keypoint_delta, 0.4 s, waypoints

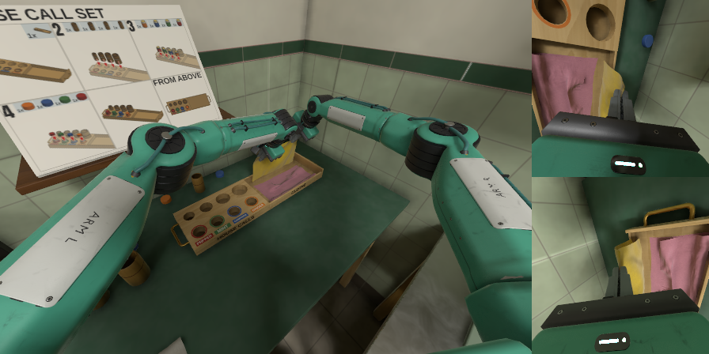R 117 439 769, -34 85 41, 53 53 -66, 2. L -20 455 656, -33 85 40, -54 -52 66, 2. Base. Head -8 40. Camera 1415, 0 65 76, 100 0 0

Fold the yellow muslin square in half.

R497500502504503497500497503 L497500502499498503505502497 B500500499
